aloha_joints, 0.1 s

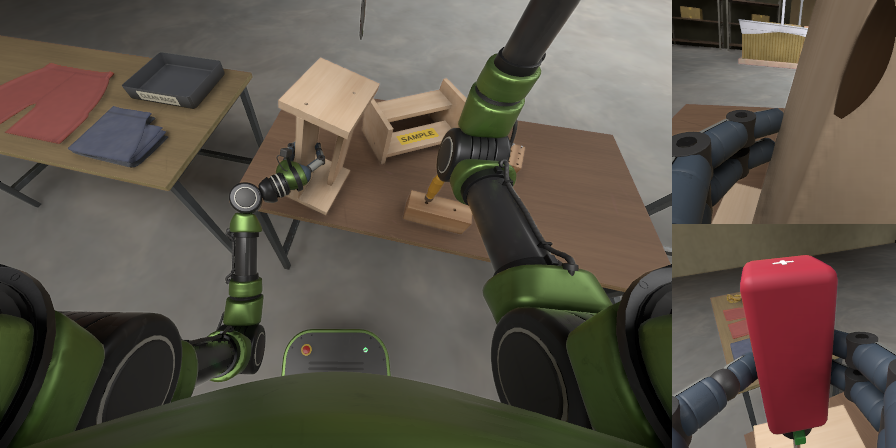R joints 6 69 112 100 -97 96, 551 -42 663, 59 80 -15, 81 -59 1, 35, tips 0 -22 142, 12 30 148, -12 30 148. L joints -1 1 119 74 -64 34, 630 71 216, 94 -35 -1, -35 -94 0, 12, tips 0 19 144, 12 -8 145, -12 -11 146. Torso joints 512. Base. Head 0 60. Camera 103 0 700, 49 0 -87, 0 -100 0
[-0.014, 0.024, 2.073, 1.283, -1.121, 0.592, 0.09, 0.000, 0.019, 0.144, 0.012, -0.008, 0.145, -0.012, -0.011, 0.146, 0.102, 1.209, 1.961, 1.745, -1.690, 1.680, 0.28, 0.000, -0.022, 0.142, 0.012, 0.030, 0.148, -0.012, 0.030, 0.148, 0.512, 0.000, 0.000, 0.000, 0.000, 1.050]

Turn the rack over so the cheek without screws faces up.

[-0.016, 0.023, 2.073, 1.296, -1.112, 0.593, 0.00, 0.000, -0.013, 0.127, 0.012, 0.016, 0.130, -0.012, 0.016, 0.131, 0.103, 1.209, 1.964, 1.746, -1.689, 1.683, 0.15, 0.000, 0.010, 0.124, 0.012, -0.002, 0.137, -0.012, -0.002, 0.137, 0.512, 0.000, 0.000, 0.000, -0.002, 1.051]
